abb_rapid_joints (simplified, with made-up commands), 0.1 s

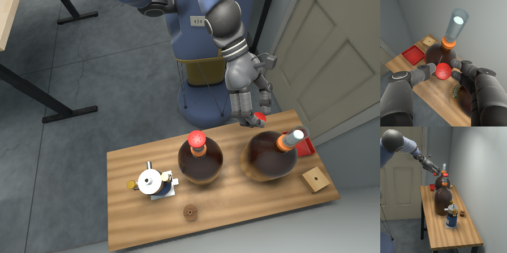R joints 142 25 -113 130 -47 -6 -120, 664 90 300, 58 38 -72, 69 -70 19, 34, tips 0 -30 176, 15 25 177, -15 29 178. Torso joints 467. Base. Camera 873 -78 753, -39 -6 -92, 5 99 -9
MoveAbsJ [142.3,24.5,-113.3,129.8,-46.8,-6.4,-120.0], v10, fine, tool0;
g_MoveTo 34.2;
Set_thumb [0.0,-29.6,176.1];
Set_index [15.2,25.2,177.1];
Set_middle [-15.2,28.9,177.8];
Set_torso [467.4];
Set_base [0.0,0.0,0.0];

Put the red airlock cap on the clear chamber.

MoveAbsJ [145.5,22.3,-111.4,125.8,-49.5,-1.6,-116.8], v300, fine, tool0;
g_MoveTo 30.3;
Set_thumb [0.0,-27.5,175.6];
Set_index [15.2,25.6,177.2];
Set_middle [-15.2,25.0,176.8];
Set_base [-0.1,0.0,0.0];
